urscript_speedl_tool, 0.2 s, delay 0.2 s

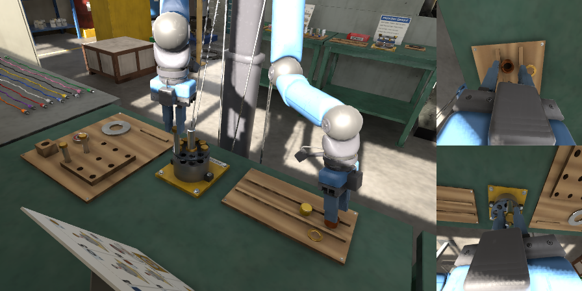R -92 333 582, -1 100 0, -96 0 27, 21. L 311 466 447, 17 97 -19, -74 0 -67, 44. Base. Camera 516, 3 55 83, 100 -5 0

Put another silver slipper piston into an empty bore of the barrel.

speedl(in_tool([-0.046, -0.089, -0.004, 0.03, 0.03, -0.26]), a=5) # right
rq_move(255) # right
speedl(in_tool([0.000, 0.000, 0.000, 0.00, 0.00, 0.00]), a=5) # left
rq_move(133) # left
set_base([0.000, 0.000, 0.00])
